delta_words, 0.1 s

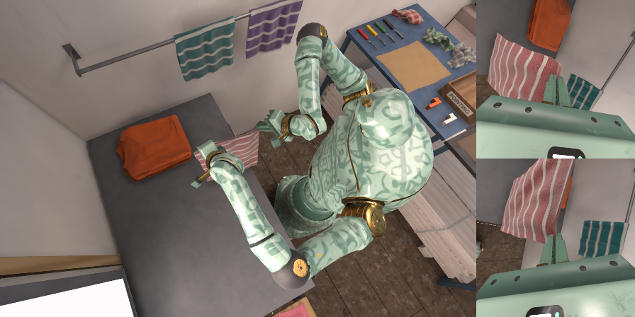R 85 753 422, -64 69 35, -60 -73 33, 3. L -113 744 326, -43 69 59, -41 -72 56, 3. Base. Camera 1996, 1 93 37, 100 -1 0

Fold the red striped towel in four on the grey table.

R left 2 up 28 away 1 tipaway 3 ccw 3 tipleft 6 close 2 L left 4 up 29 tipaway 5 ccw 1 tipleft 4 close 2 B500500500
